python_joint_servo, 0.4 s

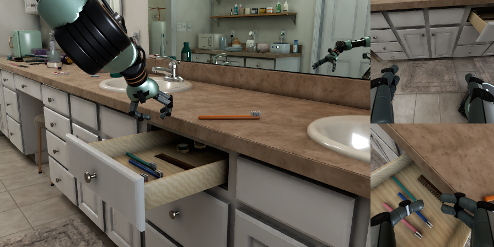R joints -17 41 107 17 -58 102, 464 -460 162, 52 -22 -82, 2 -96 27, 29, tips 0 -23 130, 12 23 131, -12 23 131. L joints -15 38 95 82 -46 21, 474 307 160, 56 -54 -63, -74 -67 -8, 126, tips 0 75 145, 12 -74 147, -12 -74 147. Torso joints 773. Camera -545 -671 407, 96 12 -25, 12 -99 0
right.servo_j([-0.291, 0.713, 1.859, 0.295, -1.015, 1.784])
right.gripper.move(0.029)
right.move_thumb(0.000, -0.023, 0.130)
right.move_index(0.012, 0.023, 0.131)
right.move_middle(-0.012, 0.023, 0.131)
left.servo_j([-0.254, 0.656, 1.662, 1.428, -0.806, 0.359])
left.gripper.move(0.126)
left.move_thumb(0.000, 0.075, 0.145)
left.move_index(0.012, -0.074, 0.147)
left.move_middle(-0.012, -0.074, 0.147)
torso.move(0.773)

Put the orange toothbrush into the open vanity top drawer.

right.servo_j([-0.219, 0.810, 1.818, 0.287, -1.160, 2.078])
right.move_index(0.012, 0.023, 0.130)
left.servo_j([-0.254, 0.656, 1.663, 1.427, -0.806, 0.360])
